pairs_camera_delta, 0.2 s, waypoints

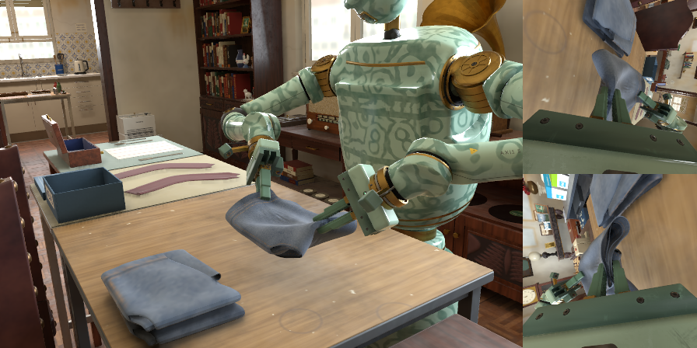R 5 50 969, 2 76 -65, -28 63 73, 13. L 110 88 820, -71 47 53, -36 -88 30, 10. Base. Camera 443, -4 -96 -27

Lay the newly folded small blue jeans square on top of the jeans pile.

R: position x=-29 y=-3 z=-13 rotation rx=-0.1 ry=+0.0 rz=-0.1 grip=-2 | L: position x=-29 y=-3 z=-13 rotation rx=-0.5 ry=+0.4 rz=+0.1 grip=-2 | base forward=+0 left=+0 turn_left=+0.0
